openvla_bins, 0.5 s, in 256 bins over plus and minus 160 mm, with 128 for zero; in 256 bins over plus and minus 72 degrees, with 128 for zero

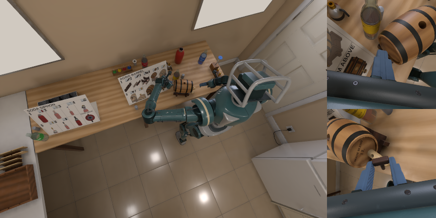R 344 -218 1391, -72 7 69, 62 -39 68, 31. L 63 -229 1336, 42 -14 90, 64 75 -18, 0. Base. Camera 1380, 7 -29 -95

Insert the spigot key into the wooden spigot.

100 136 118 176 102 91 64 128 128 128 128 128 128 0 128 128 128
